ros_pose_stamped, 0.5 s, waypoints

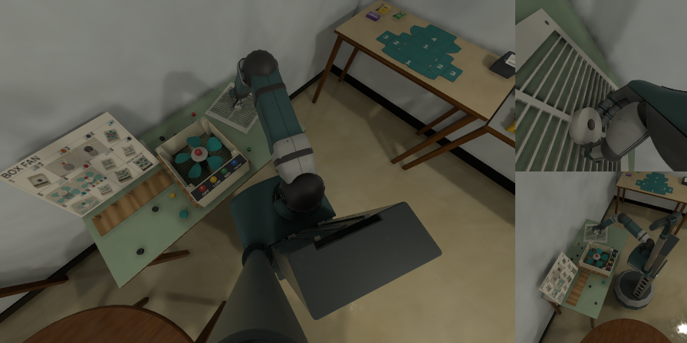R 739 -23 762, 8 -25 -96, 95 30 0, 41, tips 14 11 124, 23 71 125, 6 63 125. Base. Camera -8 152 1573, 34 -13 -93, -37 -93 0
pose: {position: {x: 0.7389, y: -0.0234, z: 0.7621}, orientation: {x: 0.586, y: 0.799, z: -0.078, w: 0.110}}
gripper: {position: 0.0406}
thumb: {thumb_x: 0.0136, thumb_y: 0.0114, thumb_z: 0.1243}
index: {index_x: 0.0233, index_y: 0.0708, index_z: 0.1247}
middle: {middle_x: 0.0060, middle_y: 0.0632, middle_z: 0.1252}
base: {forward: 0.0000, left: 0.0000, turn_left: 0.000}

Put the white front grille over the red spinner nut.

pose: {position: {x: 0.7377, y: -0.0243, z: 0.7610}, orientation: {x: 0.589, y: 0.797, z: -0.080, w: 0.109}}
gripper: {position: 0.0622}
thumb: {thumb_x: 0.0152, thumb_y: 0.0095, thumb_z: 0.1244}
index: {index_x: 0.0234, index_y: 0.0861, index_z: 0.1255}
middle: {middle_x: 0.0060, middle_y: 0.0842, middle_z: 0.1252}
